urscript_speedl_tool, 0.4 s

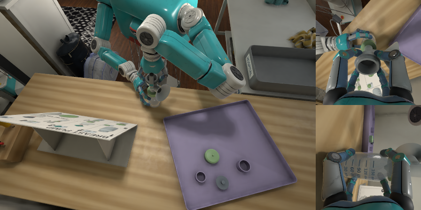R -41 612 387, 65 15 -74, -46 -69 -55, 76, tips 0 -47 123, 43 0 123, 0 42 123, -47 0 123. L -37 476 386, -5 100 -1, 100 5 -6, 44, tips 0 26 122, 27 0 122, 0 -31 123, -28 0 122. Base. Camera 663, -3 87 49, 100 3 0

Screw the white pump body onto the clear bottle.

speedl(in_tool([0.000, 0.000, 0.000, 0.00, 0.00, 0.00]), a=5) # right
rq_move(131) # right
set_thumb([0.000, 0.000, 0.000]) # right
set_index([0.000, 0.000, 0.000]) # right
set_middle([0.000, 0.000, 0.000]) # right
set_ring([0.000, 0.003, 0.000]) # right
speedl(in_tool([-0.001, -0.007, -0.014, -0.09, 0.00, -0.27]), a=5) # left
rq_move(134) # left
set_thumb([0.000, 0.029, 0.003]) # left
set_index([0.031, 0.000, 0.002]) # left
set_middle([0.000, -0.028, 0.000]) # left
set_ring([-0.033, 0.000, -0.001]) # left
set_base([0.000, 0.000, 0.000])
